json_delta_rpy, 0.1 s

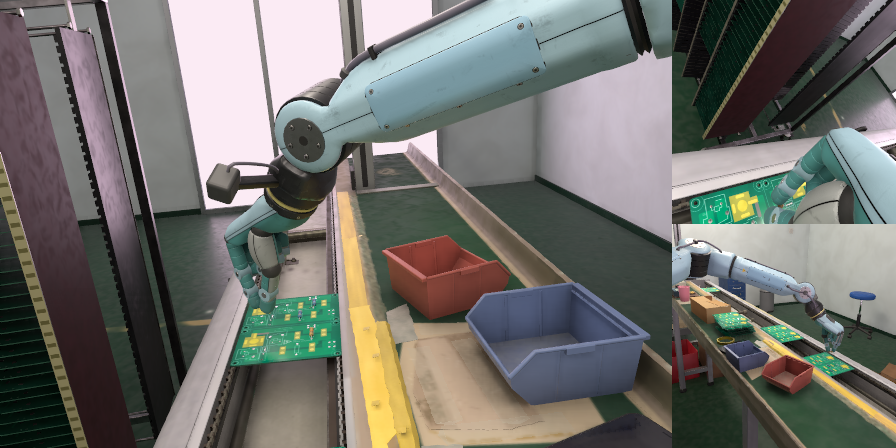R 731 496 48, 2 2 -100, 100 1 2, 0, tips 15 38 125, 16 56 126, 7 45 63, -10 43 56, -22 42 51. Camera 272 809 302, 68 -67 -30, -72 -69 -10

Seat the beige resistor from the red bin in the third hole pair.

{"arm": {"position": {"x": 0.2, "y": 0.2, "z": 0.3}, "rotation": {"roll": -0.2, "pitch": 0.0, "yaw": 0.0}}}
